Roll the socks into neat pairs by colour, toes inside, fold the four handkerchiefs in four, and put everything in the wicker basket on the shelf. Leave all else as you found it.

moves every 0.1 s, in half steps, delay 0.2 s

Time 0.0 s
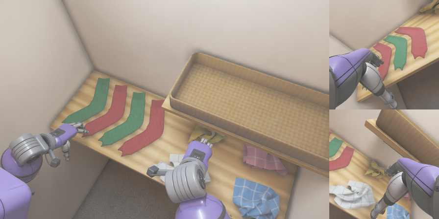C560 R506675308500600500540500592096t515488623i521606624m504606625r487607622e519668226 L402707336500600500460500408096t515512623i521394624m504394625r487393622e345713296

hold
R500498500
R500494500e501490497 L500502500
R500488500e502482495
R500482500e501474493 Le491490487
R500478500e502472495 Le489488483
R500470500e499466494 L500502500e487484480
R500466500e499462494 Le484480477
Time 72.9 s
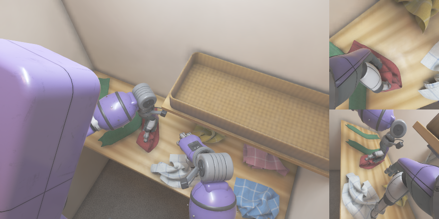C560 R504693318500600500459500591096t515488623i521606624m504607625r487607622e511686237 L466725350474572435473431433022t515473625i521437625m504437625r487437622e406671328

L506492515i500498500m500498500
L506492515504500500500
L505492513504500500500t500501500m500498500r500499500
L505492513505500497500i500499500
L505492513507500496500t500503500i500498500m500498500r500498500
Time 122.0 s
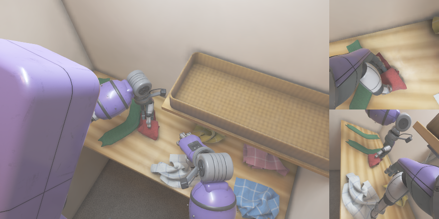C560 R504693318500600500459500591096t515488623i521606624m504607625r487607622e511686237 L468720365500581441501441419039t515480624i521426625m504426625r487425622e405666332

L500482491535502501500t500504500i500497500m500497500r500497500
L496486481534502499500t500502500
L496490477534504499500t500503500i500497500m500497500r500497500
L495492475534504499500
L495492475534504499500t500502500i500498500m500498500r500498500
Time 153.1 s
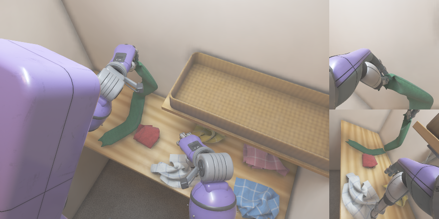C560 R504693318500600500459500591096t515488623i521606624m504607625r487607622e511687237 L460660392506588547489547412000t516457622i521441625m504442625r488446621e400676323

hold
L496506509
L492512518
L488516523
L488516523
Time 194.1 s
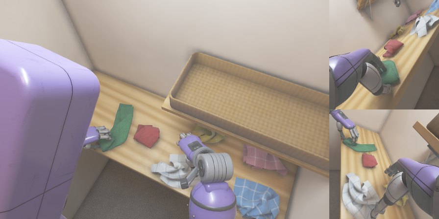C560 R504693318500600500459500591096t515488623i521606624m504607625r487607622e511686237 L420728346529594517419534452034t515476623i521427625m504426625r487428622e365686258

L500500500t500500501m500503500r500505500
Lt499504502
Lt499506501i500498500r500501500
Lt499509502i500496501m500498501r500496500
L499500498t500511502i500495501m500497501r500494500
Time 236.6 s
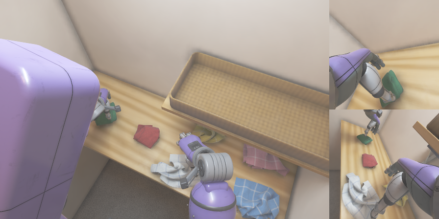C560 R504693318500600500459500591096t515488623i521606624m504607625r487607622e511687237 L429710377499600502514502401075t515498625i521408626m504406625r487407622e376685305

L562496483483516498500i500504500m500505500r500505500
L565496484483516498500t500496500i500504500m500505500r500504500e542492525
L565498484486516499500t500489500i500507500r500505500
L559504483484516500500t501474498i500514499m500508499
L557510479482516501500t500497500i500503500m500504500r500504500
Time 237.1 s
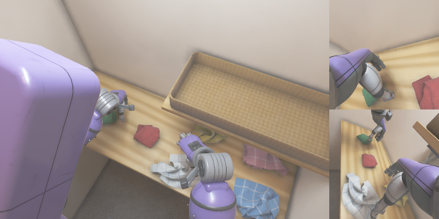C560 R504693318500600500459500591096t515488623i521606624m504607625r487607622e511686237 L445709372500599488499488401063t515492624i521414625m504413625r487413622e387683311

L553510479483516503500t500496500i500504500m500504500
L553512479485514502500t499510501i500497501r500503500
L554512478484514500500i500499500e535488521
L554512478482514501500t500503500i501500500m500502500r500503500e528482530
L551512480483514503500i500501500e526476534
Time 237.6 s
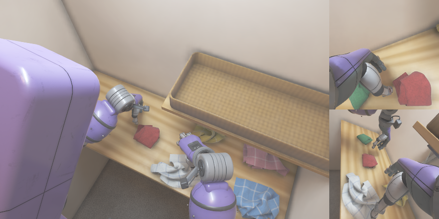C560 R504693318500600500459500591096t515488623i521606624m504607625r487607622e511686237 L460712366496596473486473405051t515485625i521420626m504419625r487418622e398682315

L551514480483514503500t500499500e527476528
L533518488488510502500t500496500i500502500e516482521
L511524496493504499500t500499500i500501500r500501500e502490512
L501526502496500500500m500501500e493494508
L499526503496500500500e495494507
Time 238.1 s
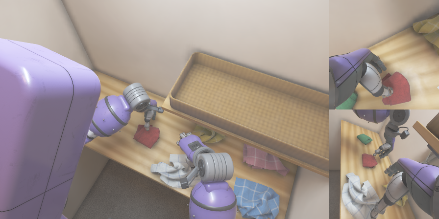C560 R504693318500600500459500591096t515488623i521606624m504607625r487607622e511686237 L469716362490592463478462410048t515484624i521421626m504420625r487420622e403677321

L499526503496500500500e496496509
L499524503496500500500e498496508
L501526502496500500500e502498503
L501522502496500500500t500498500i500502500m500502500r500503500e504498500
L500518500t500496499i500503499m500501500r500506500
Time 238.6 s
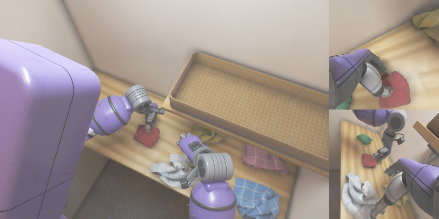C560 R504693318500600500459500591096t515488623i521606624m504607625r487607622e511687237 L469722362490591459478458412048t515485624i521422626m504421625r487421622e402676323

Lt501486498i500508499m500503500r500506500
L501504497t500497500i500503500m500504500r500502500
L501502497t500491499i500505500r500503500
L501504497t499502501i500500501m500501500r500502500
Lt499499500i500503500m500504500r500504500
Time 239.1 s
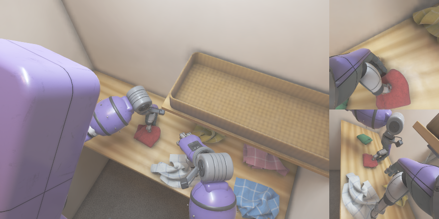C560 R504693318500600500459500591096t515488623i521606624m504607625r487607622e511686237 L469725362490590457478456413036t516477624i521427625m504425625r487426622e403676323

L499504498t500501501i500502500m500504500
Lt500497501i500505500r500504500
L499502498m500504500
L500502500t501491498i500506499r500505500
L499504498t502477492i500513496m500508498r500506500
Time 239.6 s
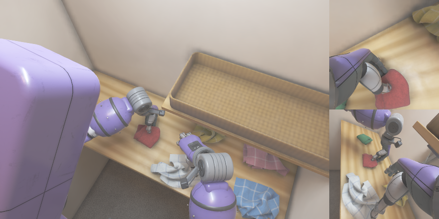C560 R504693318500600500459500591096t515488623i521606624m504607625r487607622e511686237 L469726362490590457478456413030t515475625i521432625m504430625r487431622e403676323

Lt500495500i500504500m500503500r500504500
L499502498m500504501
L500502500i500499502m500502502r500503500
L499504498t500501501i500502500m500504500
Lt501492498i500505499r500505500
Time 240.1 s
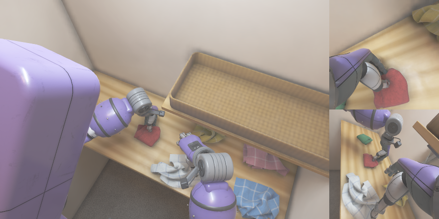C560 R504693318500600500459500591096t515488623i521606624m504607625r487607622e511686237 L469727361490590457478456413014t515467624i521438625m504436625r487437622e403676322

L501502497t503474490i499514495m500507497r500505500
L502502499t505462480i499522491m500511495
L500504500t505463478i499522489m500511494r500503500
L500504500m500510495
Lm501511495r500502500
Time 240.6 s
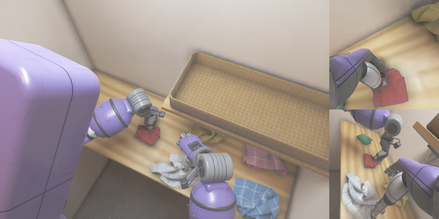C560 R504693318500600500459500591096t515488623i521606624m504607625r487607622e511686237 L469727361490590457478456413000t516457622i525443625m504442624r487443622e403676322

Li498523489m501511496
Lt508467480i499524489r500502500
Lt508466479i499525488
Lm501512495
Lr500501500
Lt507465479
Li497525488r500501500
hold
Lt507465478i497526487m501513494r500501500
hold
L497498499502500499500i497527487r500501500
L495488498510500497500
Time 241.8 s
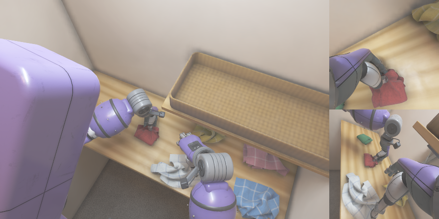C560 R504693318500600500459500591096t515488623i521606624m504607625r487607622e511686237 L469727361490590457478456413000t514456622i522442625m505442625r487448622e403676322

L489476497519502496500
L486470496525504495500m500514494
L485468497526504492500t507464477
L486468496526502492500
L487468498524502493500
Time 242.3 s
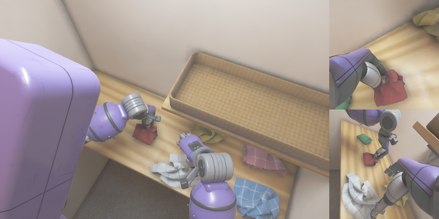C560 R504693318500600500459500591096t515488623i521606624m504607625r487607622e511686237 L466722361493596473475472407000t514456622i521442626m505442625r487448622e395679320

L486464508524502493500r500501500
L486462520522502494500
L487460526522502494500
L489460525520504495500
L489460525519504494500
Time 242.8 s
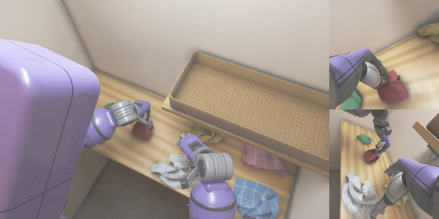C560 R504693318500600500459500591096t515488623i521606624m504607625r487607622e511686237 L463714364498600491473491404000t514456622i521442626m504442625r487449622e388679319

L489460525521502493500
L487462526521502493500e473490509
L489462525520502495500e474488510
L495468528516502496500
L503474530511502496500
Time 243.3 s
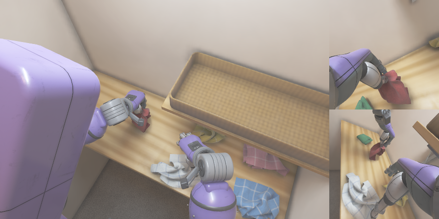C560 R504693318500600500459500591096t515488623i521606624m504607625r487607622e511686237 L460704371503599509470510405000t514456622i521442626m504442625r487449622e382677320

L507478533508500498500
L507478533506500499500
L507478533506502499500
L507476533507502496500
L507476533507502496500
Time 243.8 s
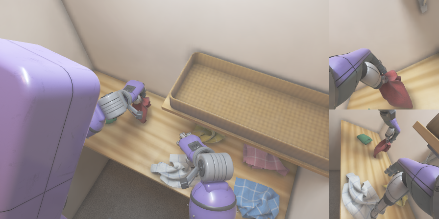C560 R504693318500600500459500591096t515488623i521606624m504607625r487607622e511686237 L461697379506598518470519407000t514456622i521442626m504442625r487449622e381675323

L508480530508500498500
L505488518
L503496505502500499500
L500498500
hold
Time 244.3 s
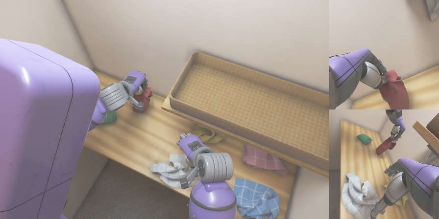C560 R504693318500600500459500591096t515488623i521606624m504607625r487607622e511686237 L463693386508597523469524408000t514456622i521442626m504442625r487449622e383673326

hold
hold
hold
hold
hold
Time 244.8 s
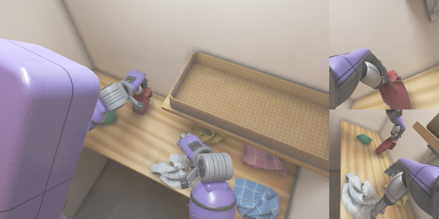C560 R504693318500600500459500591096t515488623i521606624m504607625r487607622e511686237 L463692386508597523469525408000t514456622i521442626m504442625r487449622e383673326

hold
hold
hold
hold
hold
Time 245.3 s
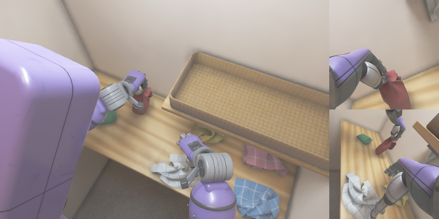C560 R504693318500600500459500591096t515488623i521606624m504607625r487607622e511686237 L463692386508597523469525408000t514456622i521442626m504442625r487449622e383673326

hold
hold
hold
hold
hold
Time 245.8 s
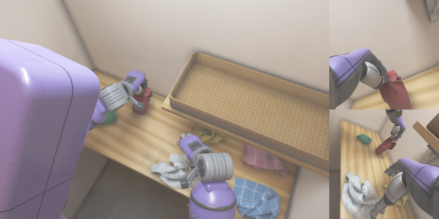C560 R504693318500600500459500591096t515488623i521606624m504607625r487607622e511686237 L463692386508597523469525408000t514456622i521442626m504442625r487449622e383673326

hold
hold
hold
hold
hold
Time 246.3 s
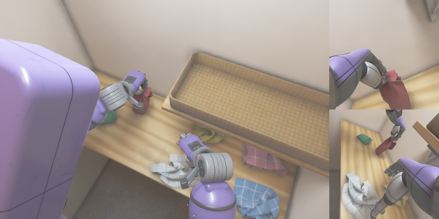C560 R504693318500600500459500591096t515488623i521606624m504607625r487607622e511686237 L463692386508597523469525408000t514456622i521442626m504442625r487449622e383673326

L503496510502500499500
L507492517504500500500
L510488522506500499500
L510490522506500499500
L510490522507500496500
L508492518507500496500
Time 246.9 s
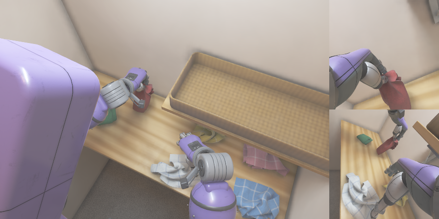C560 R504693318500600500459500591096t515488623i521606624m504607625r487607622e511686237 L465691389509596526469527409000t514456622i521442626m504442625r487449622e384672327

L504498511
L500506500
L499512494
L498514492
L495516487
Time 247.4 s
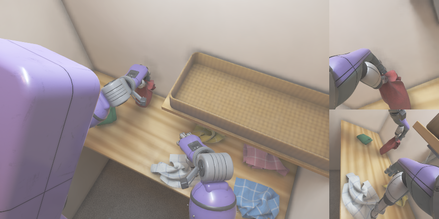C560 R504693318500600500459500591096t515488623i521606624m504607625r487607622e511686237 L466690392510595529470531410000t514456622i521442626m504442625r487449622e386672328

L491520480503500501500
L490522474e479510487
L490522474502500499500
L490520474502500499500
L491520473502500499500
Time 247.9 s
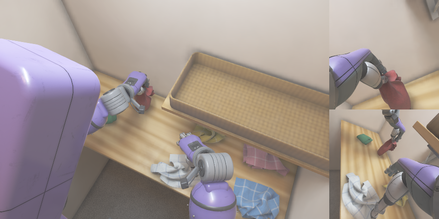C560 R504693318500600500459500591096t515488623i521606624m504607625r487607622e511686237 L464695388510595531470532410000t514456622i521442626m504442625r487449622e383674325

L491522473502500499500
L490524474502500499500
L489526472503500498500
L489530469504500500500
L490530466504500500500
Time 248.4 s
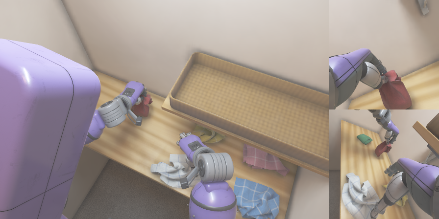C560 R504693318500600500459500591096t515488623i521606624m504607625r487607622e511687237 L461701380512594533470535411000t514456622i521442626m504442625r487449622e377678318

L489530465504500500500
L487532466505500497500
L487532466505500497500
L488532467
L488530467504500500500e481506474
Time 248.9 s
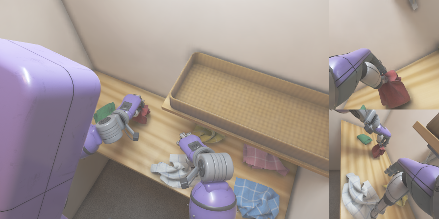C560 R504693318500600500459500591096t515488623i521606624m504607625r487607622e511687237 L458709372513592537471539413000t514456622i521442626m504442625r487449622e372681310

L488530467506500499500e482504476
L487532466
L488532467503500498500
L488530467506500499500
L489530469506500499500
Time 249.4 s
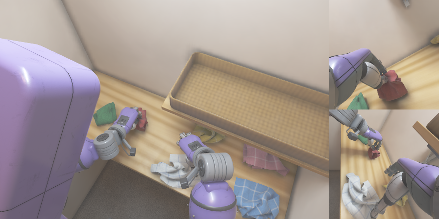C560 R504693318500600500459500591096t515488623i521606624m504607625r487607622e511686237 L456716364514591540471542414000t514456622i521442626m504442625r487449622e369683305

L491528473505500497500
L491524475505500497500
L491524475506500499500
L491526475506500499500
L492524477505500497500
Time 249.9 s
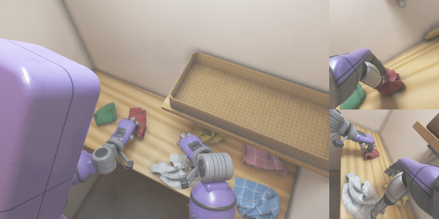C560 R504693318500600500459500591096t515488623i521606624m504607625r487607622e511686237 L453723357516588544472547416000t514455622i521442626m504442625r487449622e365684297

L494516485503500498500
hold
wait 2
L500500500
Lt507468481i499526488m500513494r500499500
Lt504482492i499516494m500509497r500497500
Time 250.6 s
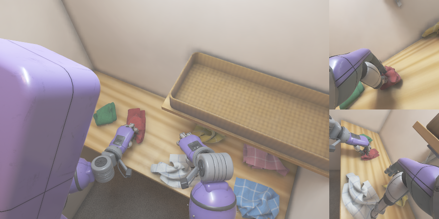C560 R504693318500600500459500591096t515488623i521606624m504607625r487607622e511686237 L452727353517587547472550418000t514455622i521442626m504442625r487449622e364685292

Lt502503500i500503498m500501499r500492500
L500502500t502510503i501498500m501498500r500492500
Lt502511502i501498499
Lt501509502m500498500r500497500
Lt501510501i500497500m500497500r500496500
L499500498
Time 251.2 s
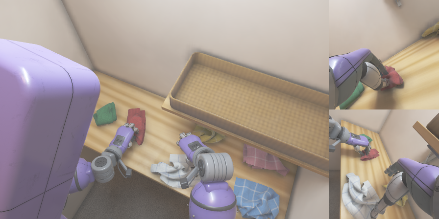C560 R504693318500600500459500591096t515488623i521606624m504607625r487607622e511686237 L452727353517587547472550418010t515466624i521441625m504440625r487440622e364685292

Lt500506500
Lt500503500
L500502500t499500500i500497500m500497500r500497500
Lt500498500
Lt500501500i500495500m500495500r500495500
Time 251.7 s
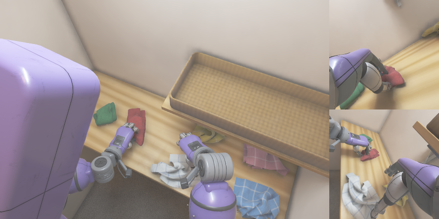C560 R504693318500600500459500591096t515488623i521606624m504607625r487607622e511686237 L452727353516587547472550418021t515473625i521438625m504437625r487437622e364685292

Lt500501500r500497500
hold
hold
Lt500503500i500497500m500497500r500497500
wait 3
L500494500497498502500t500503500i500498500m500498500r500498500
L500482504487496505500
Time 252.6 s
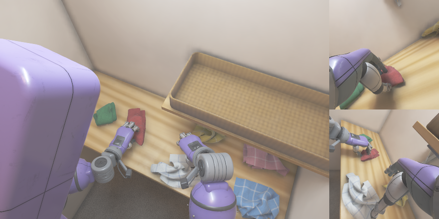C560 R504693318500600500459500591096t515488623i521606624m504607625r487607622e511686237 L452727353517587547472550418031t515476625i521430625m504430625r487429622e364685292

L501472506479496507500t500504500i500496500m500496500r500496500e506494527
L502468508476496507500e508494535
L501468506476496507500t500504500i500496500m500496500r500496500
L499468507476494507500
L502470512476494507500i500498500m500498500r500498500
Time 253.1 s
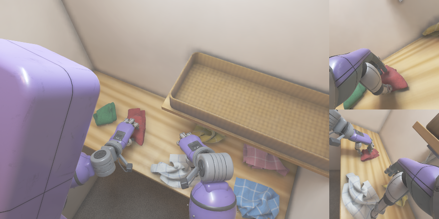C560 R504693318500600500459500591096t515488623i521606624m504607625r487607622e511686237 L452723353512592537473539412038t515480625i521427625m504426625r487426622e365684296

L506480522474494508500
L505486529474496508500t500501500i500499500m500499500r500499500
L505486534473494506500
L504486532473494506500t500501500i500499500m500499500r500499500
L506488531475494505500t500501500
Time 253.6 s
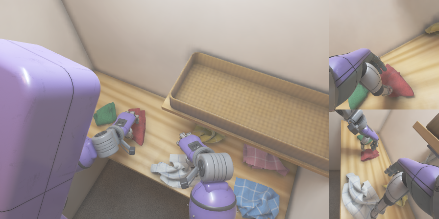C560 R504693318500600500459500591096t515488623i521606624m504607625r487607622e511687237 L452717358504599514476514404044t515483625i521424625m504423625r487423622e373683306

L506488531475494505500t500501500i500499500m500499500r500499500
L506488531473494506500t500501500
L506486531474496508500t500501500i500499500r500499500
L504488532474494508500
L503490526480496505500
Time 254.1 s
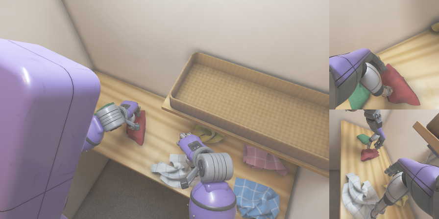C560 R504693318500600500459500591096t515488623i521606624m504607625r487607622e511687237 L453714364500600493480493402046t515483625i521423625m504422625r487422622e381682314

hold
hold
hold
L501512506500496500500t500502500i500499500m500499500r500499500
L501524513500492500500i500498500m500498500r500498500
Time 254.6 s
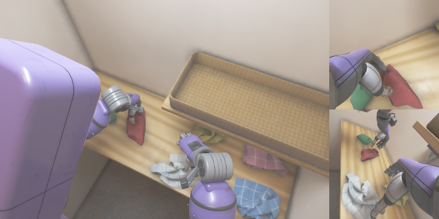C560 R504693318500600500459500591096t515488623i521606624m504607625r487607622e511687237 L454712368497598479483479404047t515484625i521422625m504422625r487422622e387679320

L500532516500490500500t500502500
L499530514502490499500e503500498
L500528509m500499500e499500498
L500524504504498500500
L500524500
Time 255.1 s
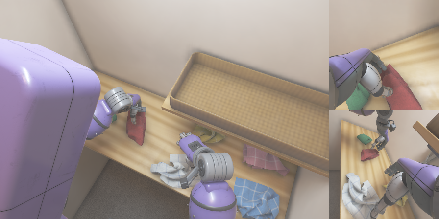C560 R504693318500600500459500591096t515488623i521606624m504607625r487607622e511686237 L454718371498598479490479403050t515486625i521420625m504420625r487420622e388679319

L499524498504500500500
L499524498
L500522500t500498500i500502500m500502500r500502500
L500514500503500498500t501495500i499503500
L501508497504500500500t500498500i500502500m500502500r500502500
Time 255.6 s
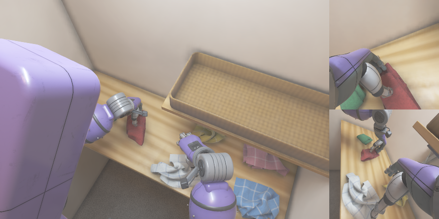C560 R504693318500600500459500591096t515488623i521606624m504607625r487607622e511686237 L454724371498598482490482402051t515486625i521420625m504420625r487420622e388680317

L501504497504500500500t501494499i500503499m500502499r500506500
L501502497504500500500t501484497i500509499m500506499r500507500
L499502498504500500500t502471492i499517497m500509498
L499504498504500500500t504461485i499523494m500513497r500504500
L499504498504500500500t503471488i499519494m500512497r500505500
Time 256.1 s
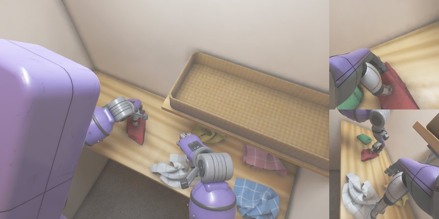C560 R504693318500600500459500591096t515488623i521606624m504607625r487607622e511686237 L454726371499599485490485402033t516474623i521428625m504425625r487427622e387681315

L501502497504500500500t501490497i500509498m500509499r500507500
L499502498504500500500t500499501i500507499m500504501r500507500
L499502498504500500500t499503503i500505500m500500502r500505500
L499504498t499506503i500502500m500498501r500502500
L501502497503500498500t498511504i500499501m500498501r500499500
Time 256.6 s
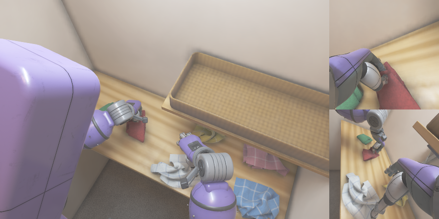C560 R504693318500600500459500591096t515488623i521606624m504607625r487607622e511686237 L454727371499599489490489401001t517454618i521439624m504438623r487435622e386682314

L501502497504500500500t499514504i501496501m500498501
L500502496506500499500t499509504i501498502m500500502r500501500
Lt500501501i500499500m500499500r500504500
L498502497504498500500t501485496i499507498m500503499
L499502498504500500500t503470487i499517493m500509496r500505500
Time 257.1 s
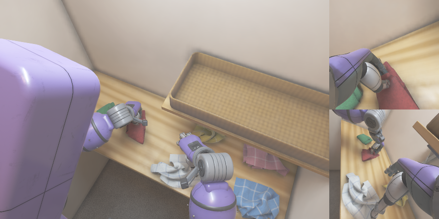C560 R504693318500600500459500591096t515488623i521606624m504607625r487607622e511686237 L454727370500600493490493401016t515468623i521437625m504435625r487435622e385683313

L501502497504500500500t505463480i499522491m500512496
L501502497506500499500i499520491m500510496
L501502497506500499500t505469481
L500502496504500500500t506469481i501522491m501507497r500501500
L499500498504500500500t507469481i503523490m501508497r500502500
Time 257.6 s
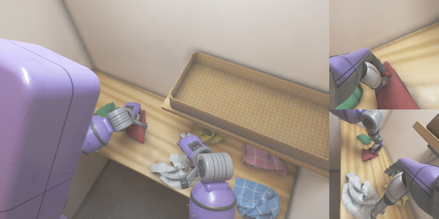C560 R504693318500600500459500591096t515488623i521606624m504607625r487607622e511686237 L454728370500600498490498401000t514456621i517441624m504443623r487442622e384683311

Lt506468481i502524490
Lt504468480i497524489m501509497r500503500
Li496525489
Lt505468479m500509496
Lm500509496
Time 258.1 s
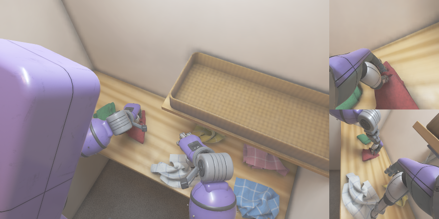C560 R504693318500600500459500591096t515488623i521606624m504607625r487607622e511686237 L454728370501600500490500400000t516455621i520440625m504443623r487444622e383684311

Lt504467479i497526488r500501500
Lm501509496
Lt504466479
L499498498r500501500
L500486496504502500500m500510496
L498470492511504499500t504466478i497527487r500501500
L499460489513506499500t504465478
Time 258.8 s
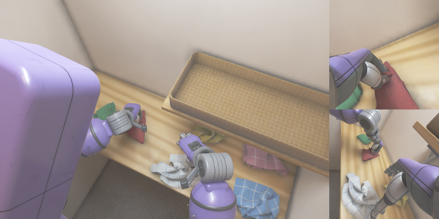C560 R504693318500600500459500591096t515488623i521606624m504607625r487607622e511686237 L454727369501600501490501401000t518455622i523441625m504444624r487447622e383684310

L499460489513508499500i497528487r500501500
L500462491512508498500
L500460491512506498500
L499456498511506499500t505465477m502510495r500501500e485492511
L503450505511508499500i498529486e489488518
